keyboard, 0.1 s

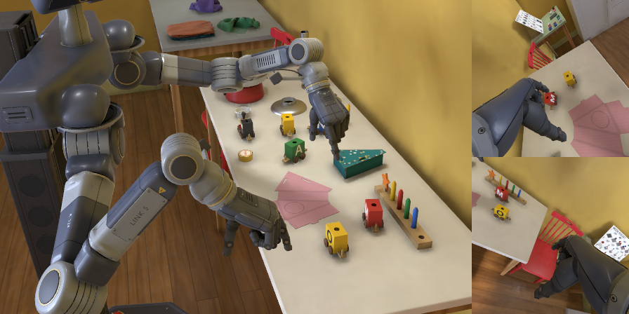R 1 650 787, 0 100 1, 100 0 5, 66, tips 15 -9 124, 15 101 125, 6 44 74, -10 40 67, -22 39 60. L 179 686 1208, 0 100 1, -42 -1 91, 66, tips 15 9 124, 16 -101 125, 6 -44 75, -10 -40 66, -22 -39 60. Base. Camera 876, -3 50 86, 100 6 0

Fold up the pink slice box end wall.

R> d3 f3 w19 q1 x15 thumb 0 3 -1 index 0 -4 -3 L> f8 x15 thumb 0 -3 -1 index 0 4 -3
